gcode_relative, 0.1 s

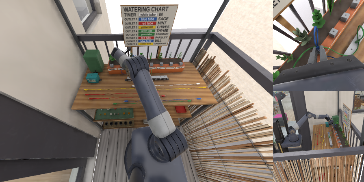R 759 170 152, 54 -45 -71, -64 -77 0, 11. Base. Camera 14 151 697, 58 -3 -81, -4 -100 0

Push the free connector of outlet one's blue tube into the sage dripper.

G91 G1 X0.0 Y0.0 Z-1.0 A0.0 B0.0 C0.0 S0.0
